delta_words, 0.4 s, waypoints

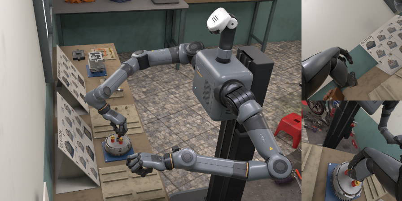R -117 1059 1302, 6 100 -2, 95 -6 -31, 5, tips 17 37 123, 24 56 124, 6 60 125, -13 40 63. L -35 957 936, -65 75 -4, 75 66 5, 13, tips 17 -26 108, 26 -67 110, 6 -44 75, -13 -40 67. Base. Camera 1154, 2 55 83, 100 -4 0

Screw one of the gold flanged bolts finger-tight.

R right 3 down 1 away 1 cw 45 close 5t502518493i499492497m500489495r500500496 L right 0t500500500i500500500m500500500r500500499 B500500500
